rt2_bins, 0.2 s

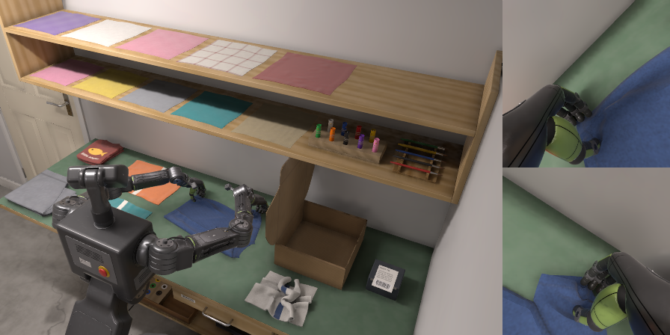R 691 -229 16, 1 -1 -100, 98 -21 1, 33, tips 15 23 124, 21 71 126, 4 72 125, -13 72 122, -27 74 109. L 663 77 16, 2 -2 -100, -98 21 -3, 35, tips 15 -23 124, 21 -72 125, 4 -73 125, -13 -72 122, -27 -74 109. Base. Camera -697 -920 1384, 73 37 -58, 46 -89 0

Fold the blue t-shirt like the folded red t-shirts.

0 128 128 128 128 128 128 200 129 139 126 128 123 127 128 125 127 128 126 128 128 126 128 128 128 128 128 128 128 197 129 113 126 128 132 127 128 130 127 128 130 128 128 131 128 128 128 128
